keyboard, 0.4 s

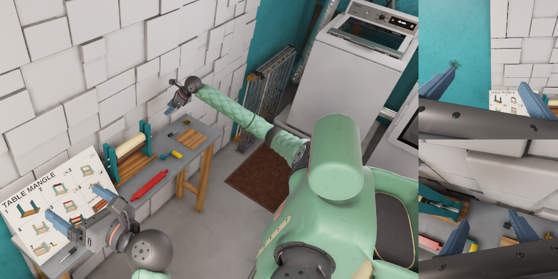R -93 1079 1405, -57 82 6, 13 1 99, 68. L -217 609 435, -83 7 55, 55 25 80, 110. Base. Camera 2090, 8 67 74, 99 -11 0

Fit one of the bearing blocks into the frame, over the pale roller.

R> d54 f64 w68 e17 l1
